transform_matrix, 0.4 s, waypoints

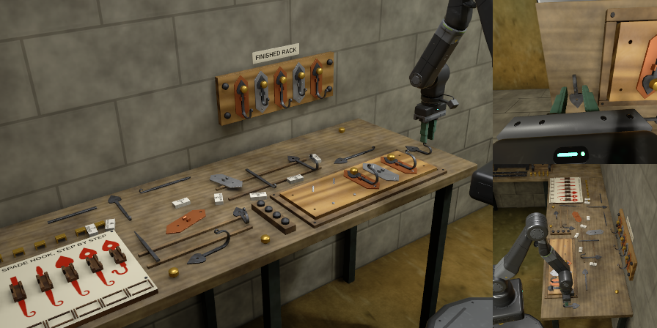R 430 -86 863, 0 1 -100, 10 99 1, 28. Base. Camera -402 1426 1572, 69 -58 -43, -66 -75 -5
matrix: -0.994 0.105 0.000 0.430 0.105 0.994 0.006 -0.086 0.001 0.006 -1.000 0.863; gripper: 0.028
base: 0.000 0.000 0.000

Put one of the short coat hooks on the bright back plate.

matrix: -0.995 0.096 -0.001 0.430 0.096 0.995 0.000 -0.085 0.001 0.000 -1.000 0.813
